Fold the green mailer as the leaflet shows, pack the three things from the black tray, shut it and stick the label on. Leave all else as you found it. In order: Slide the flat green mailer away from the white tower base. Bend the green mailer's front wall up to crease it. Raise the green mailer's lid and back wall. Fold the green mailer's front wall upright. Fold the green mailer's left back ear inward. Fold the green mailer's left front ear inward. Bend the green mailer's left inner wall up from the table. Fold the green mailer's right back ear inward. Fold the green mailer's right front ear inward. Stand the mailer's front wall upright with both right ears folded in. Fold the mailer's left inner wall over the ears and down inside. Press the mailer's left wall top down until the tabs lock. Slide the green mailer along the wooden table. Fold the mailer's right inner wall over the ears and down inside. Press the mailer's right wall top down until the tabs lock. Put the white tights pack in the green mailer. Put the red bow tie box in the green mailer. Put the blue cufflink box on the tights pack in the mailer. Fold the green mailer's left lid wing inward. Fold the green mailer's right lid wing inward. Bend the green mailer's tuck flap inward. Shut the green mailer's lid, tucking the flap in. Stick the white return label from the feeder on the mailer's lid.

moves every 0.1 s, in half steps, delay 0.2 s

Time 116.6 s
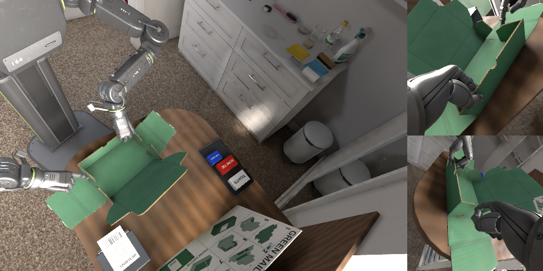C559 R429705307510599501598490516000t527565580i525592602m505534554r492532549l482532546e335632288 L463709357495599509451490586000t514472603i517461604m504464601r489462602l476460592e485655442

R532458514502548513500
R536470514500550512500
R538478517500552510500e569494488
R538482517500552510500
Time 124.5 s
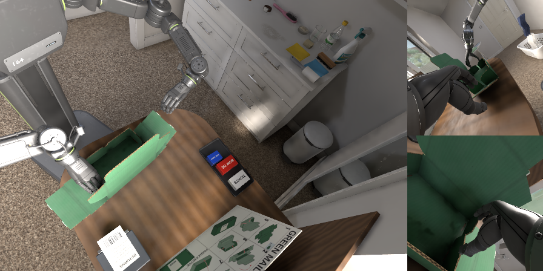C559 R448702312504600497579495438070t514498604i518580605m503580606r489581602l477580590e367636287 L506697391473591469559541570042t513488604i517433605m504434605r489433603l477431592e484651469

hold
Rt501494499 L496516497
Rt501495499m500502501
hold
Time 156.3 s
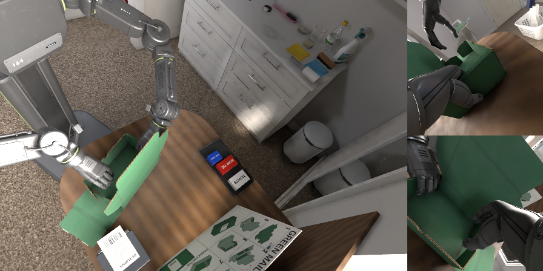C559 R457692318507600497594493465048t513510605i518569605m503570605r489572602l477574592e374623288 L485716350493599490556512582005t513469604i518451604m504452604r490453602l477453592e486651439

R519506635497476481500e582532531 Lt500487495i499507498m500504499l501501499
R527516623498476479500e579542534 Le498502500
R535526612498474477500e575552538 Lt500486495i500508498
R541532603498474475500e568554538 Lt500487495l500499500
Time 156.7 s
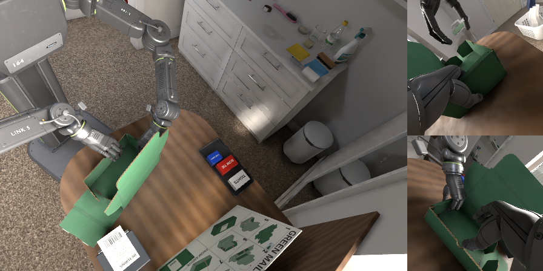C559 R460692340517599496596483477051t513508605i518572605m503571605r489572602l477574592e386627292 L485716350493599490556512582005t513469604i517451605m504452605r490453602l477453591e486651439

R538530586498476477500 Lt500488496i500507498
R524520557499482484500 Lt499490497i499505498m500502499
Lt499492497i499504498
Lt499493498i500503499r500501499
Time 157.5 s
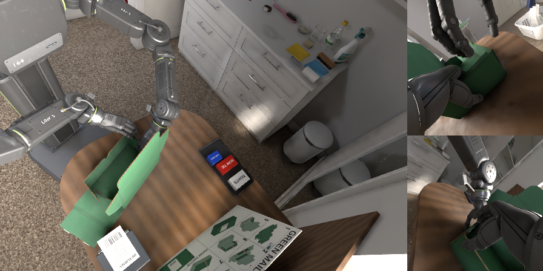C559 R468697358532595498595468494051t513508605i518572605m503571605r489572602l477574592e397636298 L485716350493599490556512582006t513470604i518451605m504452605r490453602l477452591e486652439

R500506498t500502500i500497500m500498500r500497500l500497500 Lt499492497i500505498m500503499
R503520494t500506500
R508530491498498498500t500499500i500499500m500499500r500499500l500499500
R510530490499494496500t500503500i500497500m500497500r500497500l500497500 Lt499491497r500502499
R507524493499492494500t500506499i500496500r500495500l500495500 Lt499489496i499506498
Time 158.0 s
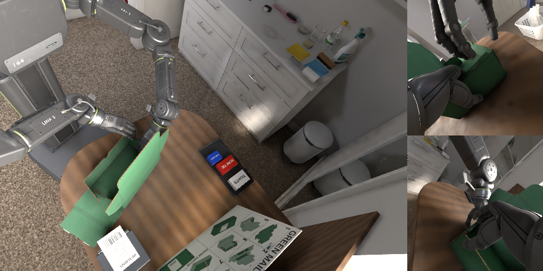C559 R469700357532595498595468494046t513511605i518569605m503570605r489570602l477571592e397637299 L485716350493599490556512582006t513470604i518451605m504452605r490453602l477452591e486652439

R507514495500494490500t500499499i500499500m500499500r500499500l500499500
R504506499500496488500t500502500i500495500m500495500r500495500l500496500
R504504501500498488500t500504500i500495500r500495500l500496500
R506504501500498488500t500504500i500495500m500495500
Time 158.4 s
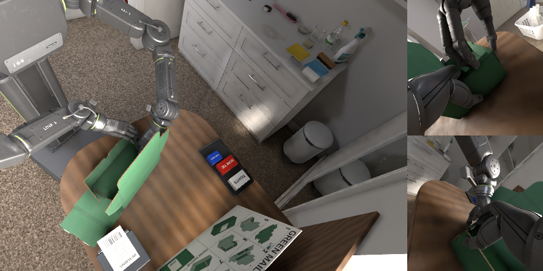C559 R470702356536593499593464497042t513512604i518566606m503567605r489567602l477568592e395641298 L485716350493599490556512582005t512470604i517451605m504452605r489453602l477452591e486652439

R506504501500500486500t500499500i500495500m500495500r500495500l500495500
R506504501501500484500i500494500m500495500r500495500l500495500
R506502501499500484500r500495500l500495500
R506502501498500486500m500496501e497518504
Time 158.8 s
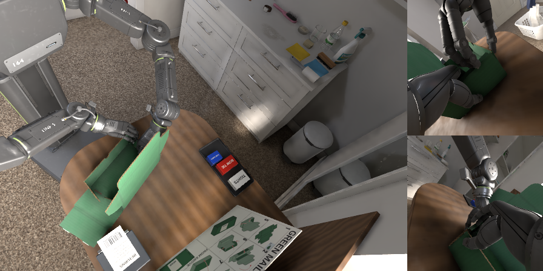C559 R472702356543590499590457498038t513510605i518559606m503562605r489560602l477561592e393644298 L485716350493599490556512582005t512470604i517451605m504452605r489453602l477452591e486652439

Rm500496501
R502502500t499503500i500498500m500498500r500499500l500499500
Rt500510499i500495499r500496500l500496500
hold
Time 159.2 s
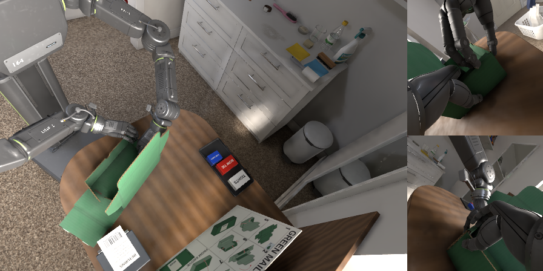C559 R472702356549587498587451498036t513508605i517556606m503559605r489556602l477558592e393646298 L485716350493599490556512582005t512470604i517451605m504452605r489453602l477452591e486652439

Rt500511499i500496499m500498500r500496500l500496500
Rt500510499i500497499r500497500l500497500
hold
Ri500498500m500496500r500498500l501498500 Lt501489497r501502499
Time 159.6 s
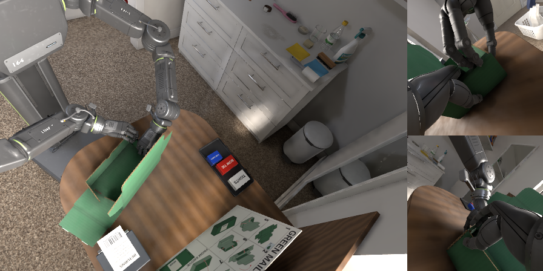C559 R472702356549587498587451498029t513513604i517551604m503559605r489552602l476554592e393646298 L486716350493599490556512582005t512470604i517452605m504452605r489453602l477452591e486652439

Lt502486495i500508497m500503499r501503499
Lt503475489i500513495m500506498r501504498
Lt504469484i500516493m500508497
Li499516492r500504498
Rt500508499l500499500 Lt504469483i497517492m501508496
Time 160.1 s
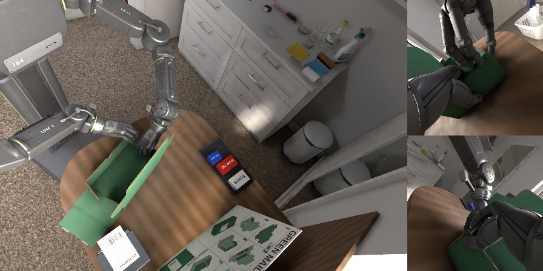C559 R472702356549587498587451498027t513514604i517549604m503559605r489550602l477552592e393646298 L486716350493599490556512582004t512469604i519452605m503453605r490454602l477452591e486652439

R500504498501500506500t500507499i500502500m500497499r500502500l499502500
R498504498502500514500t499505500i500508501m501500500r500507500l499507500 Lt504469483r501504498
R498502498501502518500t499504500i500511501m500501500r500508500l500508500
R498502498500502520500i500509501m500501501r500509500l500508500
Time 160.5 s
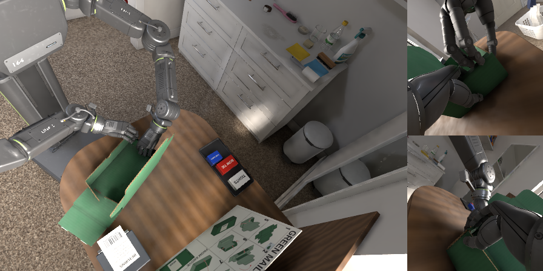C559 R472702356547588499588453498029t514514604i517551605m503560605r489552602l476554592e393645298 L486716349493599490556512582003t513469604i524453605m504453605r490454601l477452591e486652439

R500500498500500520500t498504500l500506500
R500502498500500520500t498505500 Li492517491
R500510498
R500518498t498505499m499500501 L496500501
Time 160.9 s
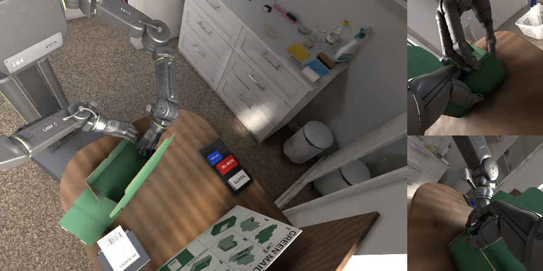C559 R472702356538593499593462498032t514516605i518560606m504561605r489561602l476562592e395641298 L486716350493599490556512582004t513469604i523453605m504453605r490454601l477452591e486652439

R503528496t498505499e507506505
R503534496t498505499 L498502500
R503534496t498505499m500499503
Rm500497504 Lt506469484m500509496
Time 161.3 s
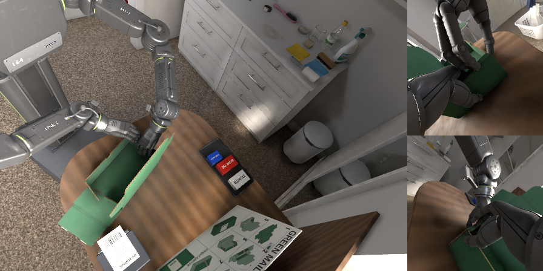C559 R472703356536593498593464498032t513517605i518560606m503562603r489561602l476563592e396640299 L485716350493599490556512582003t512469604i518452605m504453605r490453601l477452591e486652439

R503530494t499502500m500498504
Rt500501500m500498503
hold
hold
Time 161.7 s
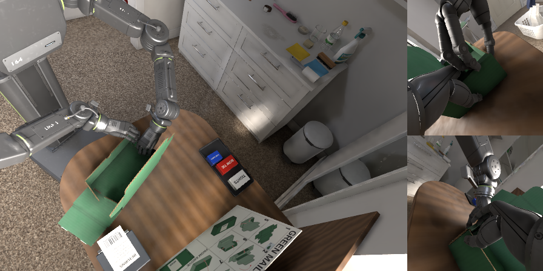C559 R472703356537593498593463498033t513516605i518560606m503563602r489561602l476563592e396641299 L485716350493599490556512582003t512469604i518452605m503453605r490453601l477452591e486652439

Rt499501500m500500504
hold
Rt499508499i500496499m500503504r500497500l501497500
Rt500516496i500491498m500501504
Rt501524493i500488497m500498504
R505528497t501523493l500499500
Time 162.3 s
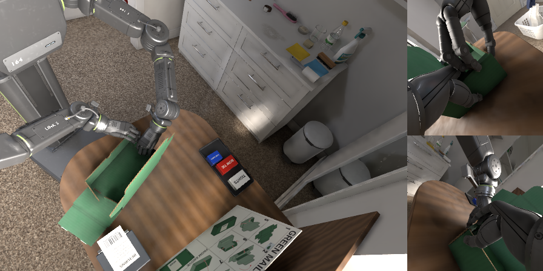C559 R472703356537593498593463498030t514518605i518556605m504565600r490559602l477561592e396641299 L485716350493599490556512582003t512469604i518452605m503453605r490453601l477452591e486652439

R505528495t500521494l500499500 Lt503483493i499509496m501505498r500502499
R507530495t500519495 Lt500499500i500500501m500501500r500501500
R507532495t499516496i499496499m500497505 Lt500501500i500499500m500499500r500499500l500499500
Rt499514497i499497500 L500500500t500501500i500498500m500498500r500498500l500498500
Rt499511498i499498500m500498505 L502500498t501501499i500498499m500497499r500497500l500497500
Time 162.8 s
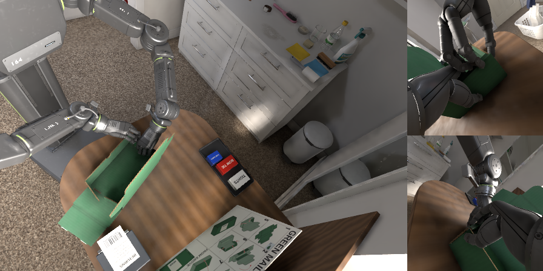C559 R472704356537593498593463498026t515520604i518553604m503565600r490558602l477560592e396642299 L485716350494599490556512582006t511471605i518451605m503452606r490453602l477452591e486652439

Rt498510498i500499500 Lt501501500i500497500m500497500r500497500l500496500
R505530495t498506499i500500499m501498505 Lt502506500i500494500m500494500r500494500l500493500
Rt498504499i500501500m501499505 Lr500494500l500494500
Rt498502499 Lt501504500i499497500l500495500
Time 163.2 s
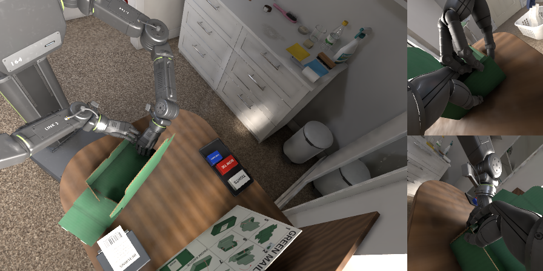C559 R472704356538593498593462498027t515521604i517554605m503567600r490558602l477559592e396642299 L485716350493599490556512582011t511473604i518449605m503450605r490450602l477449591e486652439

Rt498504499i500499500 Lt500501500
Rt498507498i500497499m500496505
Rt499510498i500495499
Rt499510498
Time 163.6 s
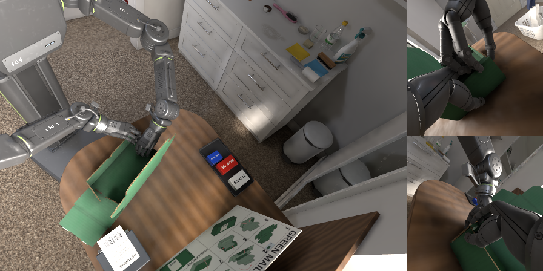C559 R472704356538593498593462498028t515521604i518556605m503568600r490558602l477559592e396642299 L485716350493599490556512582020t513478604i518444605m503445605r490444602l477443591e486652439

Rt499511497i499495498m501495504r500499500
R503528496m501494504l500499500 Lt500497500i500501500m500503500r500502501l499502500
R503522496t499508498i499495499 L505502497t500494500i500503500m500505500r500504501l499504500
R500514498 L509502495m500505500r500504500l500505500
